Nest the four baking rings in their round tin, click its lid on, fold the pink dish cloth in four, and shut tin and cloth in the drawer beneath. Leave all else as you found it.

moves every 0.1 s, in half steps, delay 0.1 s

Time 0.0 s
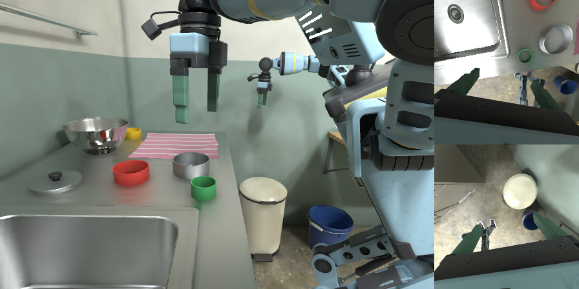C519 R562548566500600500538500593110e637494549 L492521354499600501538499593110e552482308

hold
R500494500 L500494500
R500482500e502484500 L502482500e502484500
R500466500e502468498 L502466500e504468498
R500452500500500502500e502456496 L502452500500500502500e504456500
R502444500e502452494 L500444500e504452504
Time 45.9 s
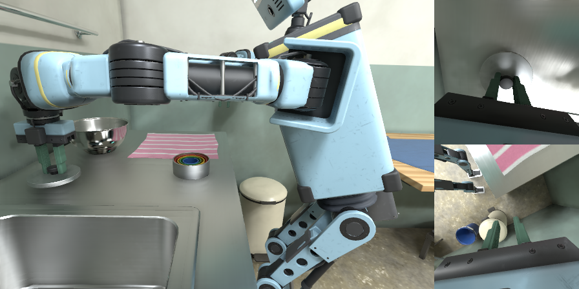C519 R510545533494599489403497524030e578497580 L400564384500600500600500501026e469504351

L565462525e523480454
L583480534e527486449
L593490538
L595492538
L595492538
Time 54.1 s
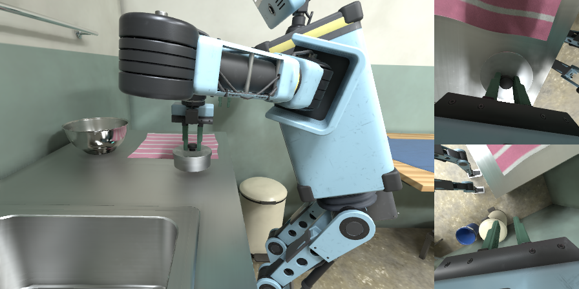C519 R510545533494599489403497524030e578497579 L484557408497600504600503501026e482498329

L502518500
hold
L500504500500500500524
L500498500
L500496500
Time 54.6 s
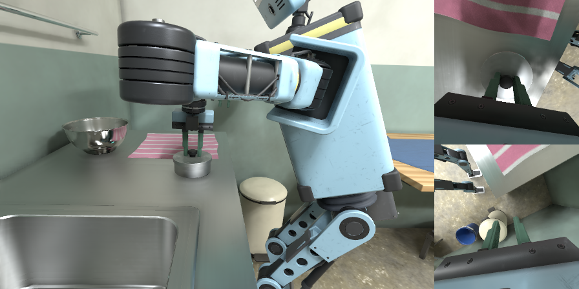C519 R510545533494599489403497524030e578497579 L484561408497600504600503501034e481500329

hold
hold
hold
R494510480502496500500 L500476500
R485520458504492498500 L504456506500500500481e498474508
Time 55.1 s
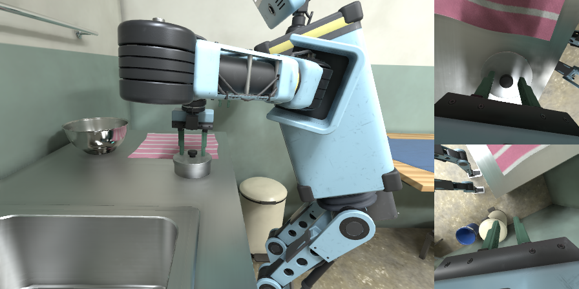C519 R509545532494599489403497524030e578497579 L484560408497600504600503501050e481500329

R479530438506488498500 L515464530e481466534
R474536425506484498500 L527486557498500498500
R470538417506482498500 L534506577496500498500
R470544417508482496500 L538528583496498496500
R470538419508484498500e407500448 L540530585498498498500
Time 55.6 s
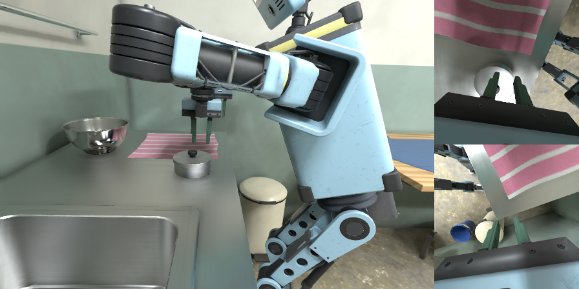C519 R503554513498600494400499510030e559497574 L491556422498600502600502501031e474493343

R472538421506484498500 L540530583498498498500
R479530432506486500500 L533526569e476504599
R483522450504490500500 L525520551e487502570
R491512474 L513510528500500500500
R498504490500498500500
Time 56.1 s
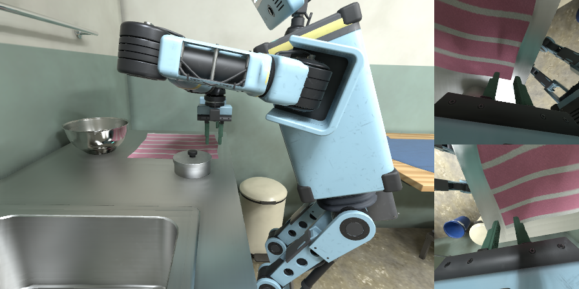C519 R496562496500600500400500498030e538499561 L500562440500600500600500503031e465494371

hold
hold
hold
hold
R504518506500498500500 L504520504
R508534512 L508540506500498500500
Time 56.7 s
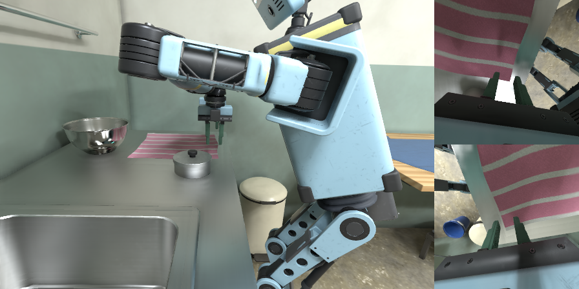C519 R496562495500600500400500497030e537499560 L500563440500600500600500503031e465494372

R506538512500498500500 L508544506
R502532506 L504536504500498500500
R502528502 L502530502
R502524500 L500526500
R500514500 L500516500
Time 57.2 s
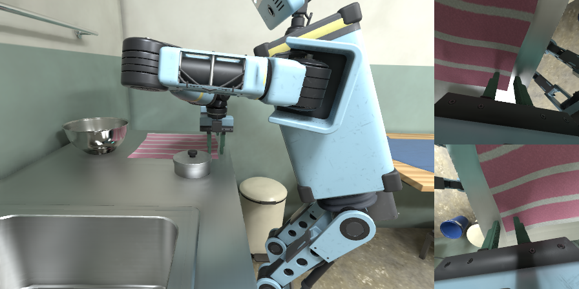C519 R497571497500600500400500496030e538504561 L501573441500600500600500504031e464501376

R500508500
hold
R500508500500500498470 L500512500500500498469
hold
hold
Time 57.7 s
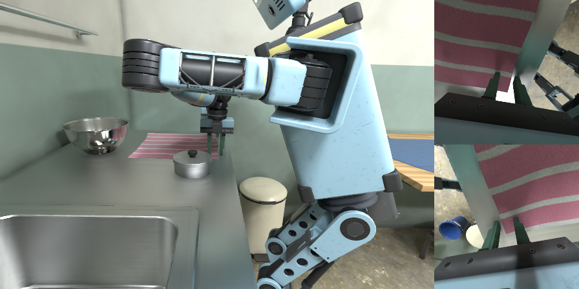C519 R497572497499600500400499496022e538505561 L501573441498600500600502504022e464501376

hold
hold
hold
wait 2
R512496504 L510500498
R524484504e512484510 L520488498
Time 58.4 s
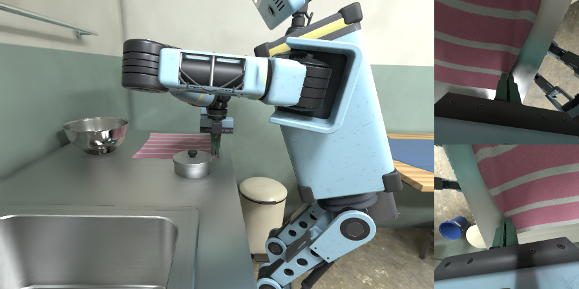C519 R497572497499600500400499496002e538505561 L501573441499600500600501504002e464501376

R536478503e518480514 L534480501
R546478503e520484514 L546478503
R536474501 L542474503
R512462500 L522464502
R478446498 L486448498
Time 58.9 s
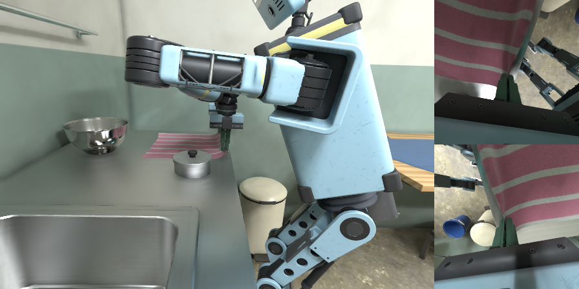C519 R506567498500600500400500496002e542501565 L510568442499600500600501504002e464498381

R450434497 L454436495e507460454
R432438495 L434436495500500498500e509462442
R422450496 L424446496
R414468496 L416464494
R408482496e459488457 L408478494
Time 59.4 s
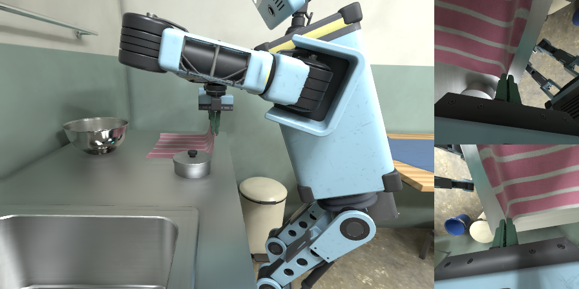C519 R493551497500600500400500496002e537494560 L498553441500600500600500504002e466490371

R406496496 L406494494
R408506496 L406506494
R416520496 L412516494
R422526498 L420524496e500512492
R434530497 L434528495
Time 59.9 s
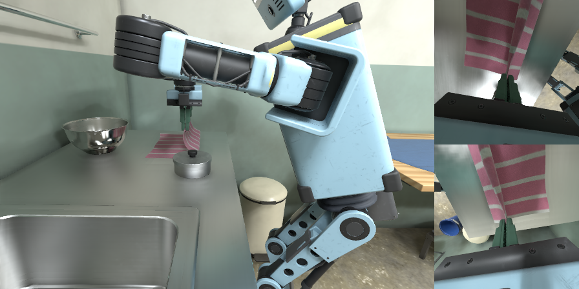C519 R469550496501600500400501496002e526495547 L473551440500600500600500504002e466493363

R444534499 L444532497500500500500
R452538499 L452536497
R456540499 L456540497
R460544499 L458544497
R462546499 L460546499
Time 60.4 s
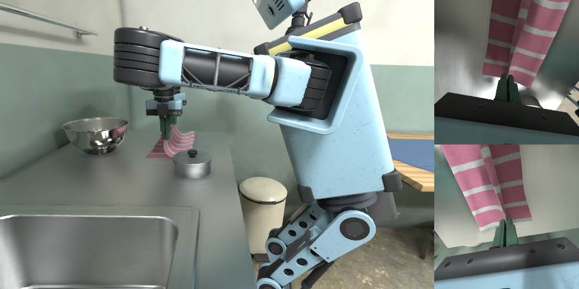C519 R453560495501600500400501496002e518501536 L457560439500600500600500504002e466498362

R464542499e483520462 L464544499
R470536499502500502514 L470536499500500500514
R482520500 L482522498
R496508500500500500500
R500500498
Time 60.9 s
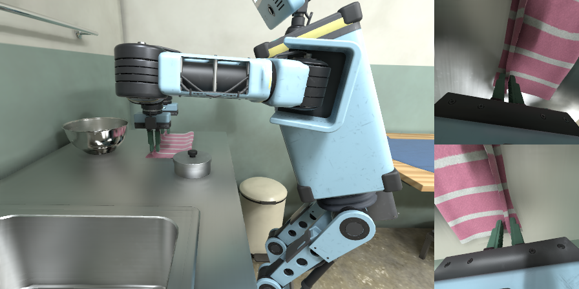C519 R445569495500600500400500496016e514507528 L448570439500600500600500504016e465504364

R500500498
R490502498 L490500500
R480502498 L482502498
R476502498 L478502498
R480502498 L478502498
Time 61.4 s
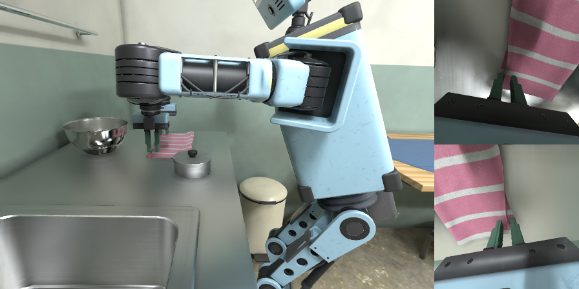C519 R443570495500600500400500496016e513508525 L446571439500600500600500504016e465504364

R488502500
hold
L500500502
hold
R500496500 L500496500
